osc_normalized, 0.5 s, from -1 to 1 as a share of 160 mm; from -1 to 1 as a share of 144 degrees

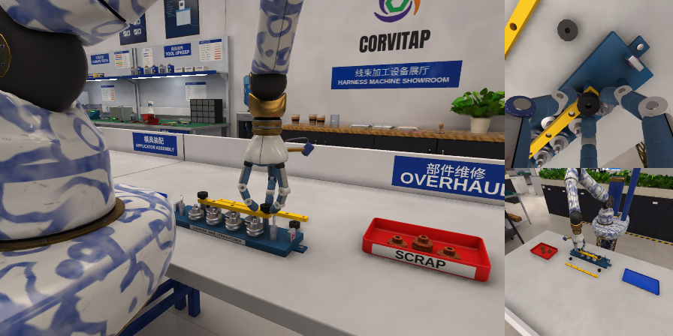R 439 -75 895, 0 0 -100, -98 -21 0, 31, tips 0 -24 147, 20 11 147, -21 12 147. Base. Camera -94 -361 1111, 84 50 -22, 52 -86 0

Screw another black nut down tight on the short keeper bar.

[0.000, 0.000, 0.000, -0.001, 0.000, 0.018, 0.65, 0.000, 0.027, 0.001, -0.024, -0.008, 0.001, 0.025, -0.010, 0.005, 0.000, 0.000, 0.000]
